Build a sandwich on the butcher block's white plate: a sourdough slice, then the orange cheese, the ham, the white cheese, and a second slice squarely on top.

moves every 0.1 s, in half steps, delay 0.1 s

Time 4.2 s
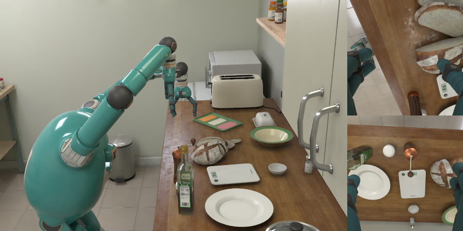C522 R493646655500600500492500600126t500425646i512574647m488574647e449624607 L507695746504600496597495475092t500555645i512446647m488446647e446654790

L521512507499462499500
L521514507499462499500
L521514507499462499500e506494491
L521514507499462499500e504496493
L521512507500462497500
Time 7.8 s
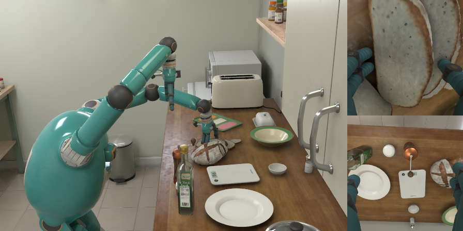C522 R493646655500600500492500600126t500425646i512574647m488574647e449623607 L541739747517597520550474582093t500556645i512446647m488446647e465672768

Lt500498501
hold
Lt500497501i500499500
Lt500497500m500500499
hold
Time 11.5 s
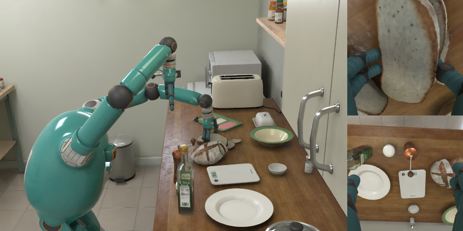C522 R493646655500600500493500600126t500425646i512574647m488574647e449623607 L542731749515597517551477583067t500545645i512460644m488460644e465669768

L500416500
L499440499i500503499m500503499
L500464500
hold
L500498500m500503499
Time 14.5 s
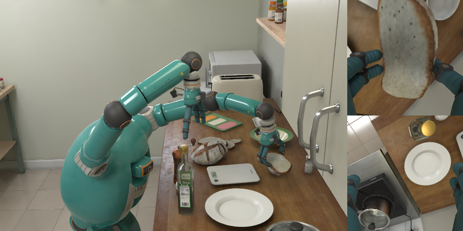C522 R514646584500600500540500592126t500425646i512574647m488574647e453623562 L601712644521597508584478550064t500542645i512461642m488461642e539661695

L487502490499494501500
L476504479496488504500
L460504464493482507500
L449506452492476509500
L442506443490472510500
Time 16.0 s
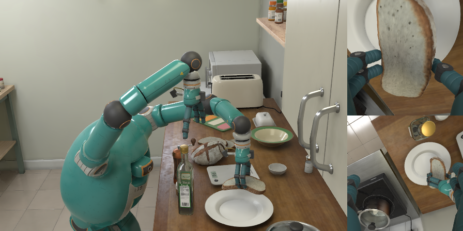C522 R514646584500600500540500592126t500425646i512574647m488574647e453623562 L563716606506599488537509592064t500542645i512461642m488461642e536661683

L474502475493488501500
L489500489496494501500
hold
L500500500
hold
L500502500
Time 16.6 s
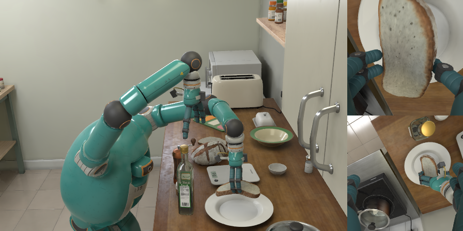C522 R514646584500600500540500592126t500425646i512574647m488574647e453623562 L558717600506598483527514595064t500542645i512461642m488461642e535661681

L500518503501500501500
L501536504503500506500
L503558506503500511500
L501572507503500514500
L500572506503498511500
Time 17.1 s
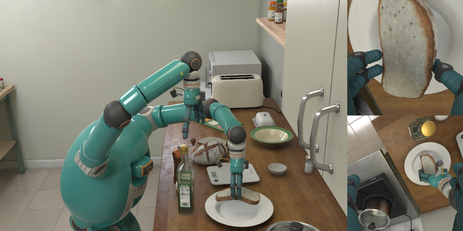C522 R514646584500600500540500592126t500425646i512574647m488574647e453623562 L558726601500599485526514595064t500542645i512461642m488461642e536665681

L500558503
L500542503
L500528500
L500514500
hold
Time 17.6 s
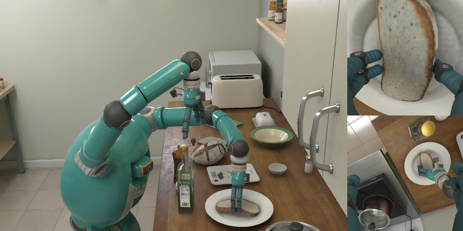C522 R514646584500600500540500592126t500425646i512574647m488574647e452623562 L558739601497599486525514596064t500542645i512461642m488461642e538673680

hold
Lt500498500
L501500501t500502500i500498501m500498501
L501500504t500509501i500489504m500490504
Lt500513500i500484504m500484505
Lt500512500i500485503m500485504
L501498501i500492501m500492501
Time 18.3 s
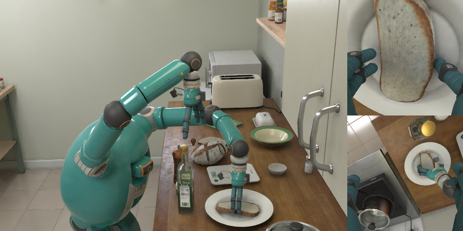C522 R514646584500600500540500592126t500425646i512574647m488574647e453623562 L558739602497599486525514596086t500552646i512449646m488449646e538673681

hold
Lt500501500
hold
hold
L500480500t500494500i500504500m500505500
L499456501t500488499i500512500m500513499
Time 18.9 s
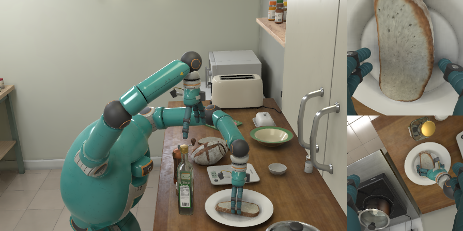C522 R514646584500600500540500592126t500425646i512574647m488574647e453623562 L558739602497599486525514596096t500557646i512444647m488444646e538673681

L499426501i500512499m500513498
L500410506t500492499i500512495m500513493
L513414530t500495498i500511489
L525434558503498500500t500496496i500506493m500505493
L536464583504494499500t500495493i500504493m500503494
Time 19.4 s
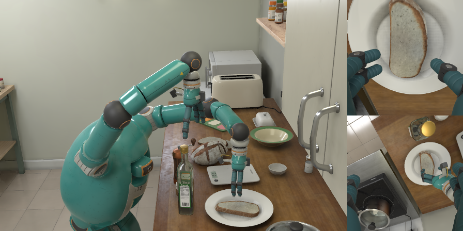C522 R514646584500600500540500592126t500425646i512574647m488574647e452623562 L559720605497599486525514596067t500545644i512460642m488461641e537664683

L540486596504494496500t500495493i500501497e512482579
L543498601504494496500t500496494m500501498e509488585
L543496601503494497500t500497499i500501500m500501500e505488581
L543498601504494499500t500495501i500505499m500505499e501492576
L543500601506494497500t500500499i500500499m500501500e499500572
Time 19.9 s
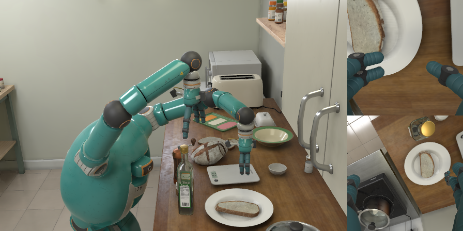C522 R514646584500600500540500592126t500425646i512574647m488574647e452623562 L570715630501599489520511597056t500537636i512465635m488464635e539659704

L543496601506494497500t500498499i500502499m500502499
L543498601506494497500t500502497i500497500m500498500
L543496601504492496500
L543498601503492497500
L543498601504494499500
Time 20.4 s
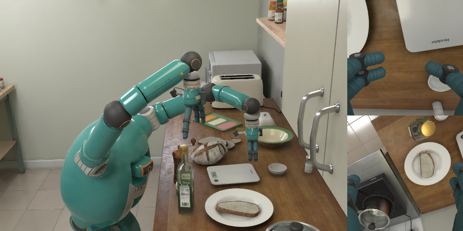C522 R514646584500600500540500592126t500425646i512574647m488574647e452623562 L582714658504600493514506599053t500536634i512465635m488466635e538659723

L543498601506494497500
L542496594506494497500
L538498587504494499500
L529498568503496497500
L520498545503498497500
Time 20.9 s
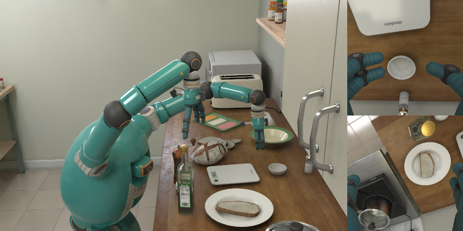C522 R514646584500600500540500592126t500425646i512574647m488574647e452623562 L593714684506600497509502600055t500537634i512464635m488465635e535661736

L510498521
hold
hold
hold
B500500501
B500503506
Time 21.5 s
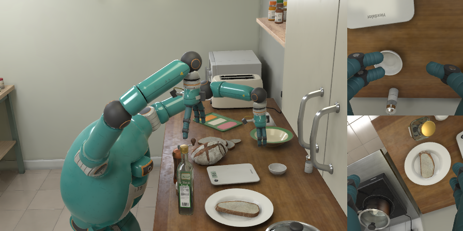C522 R514646584500600500540500592126t500425646i512574647m488574647e452623562 L595713690507600498508501600055t500537634i512464635m488465635e534661738

B501507516
B502513528
B503518539
B504523549
B504527557
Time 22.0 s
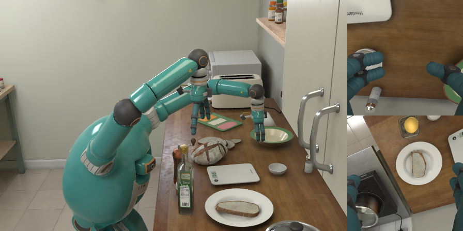C522 R522646595500600501532499595126t500425646i512574647m488574647e463623569 L595713707507600499500501600055t500537634i512464635m488465635e530661751

B504530565
B504532571
B505534575
B505536577
B504537578
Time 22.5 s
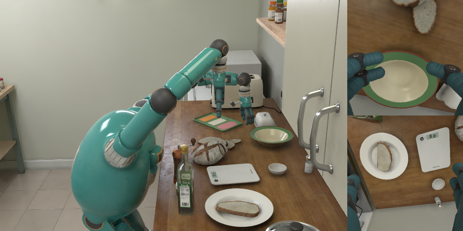C522 R543646637500600500508500600126t500425646i512574647m488574647e492623596 L586713763507600501475501597055t500537634i512464635m488465635e513661789

B504536578
B504534575
B504532570
B504529563
B504525555
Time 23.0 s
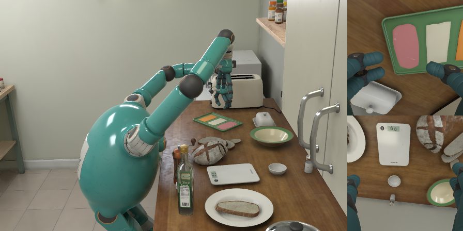C522 R554646689500600500479500598126t500425646i512574647m488574647e516623635 L559714822507600503449501586055t500537634i512464635m488465635e481661826

B503521547
B503517537
B502512526
B501506514
hold
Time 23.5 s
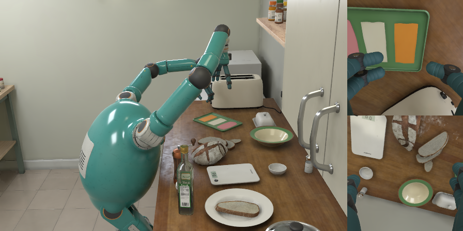C522 R553646719500600500464500593126t500425646i512574647m488574647e525623660 L536714852506600503436501576055t500537634i512464635m488465635e459661843

hold
hold
hold
hold
L504516501499500501500
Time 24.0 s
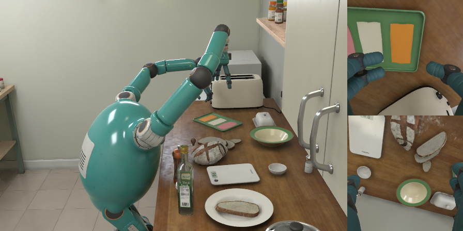C522 R553646720500600500463500593126t500425646i512574647m488574647e525623661 L535713852506600504435501576055t500537634i512464635m488465635e458661843

L507536501
L513560504497500503500
L517576506496500504500
L518586507494500506500
L517586506494500506500
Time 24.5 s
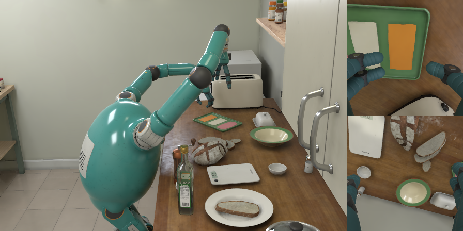C522 R553646720500600500463500593126t500425646i512574647m488574647e525623661 L538725853504600502435501576055t500537634i512464635m488465635e462666843

L513574504
L509558503
L503540503500500500500
L500528500
L499514499
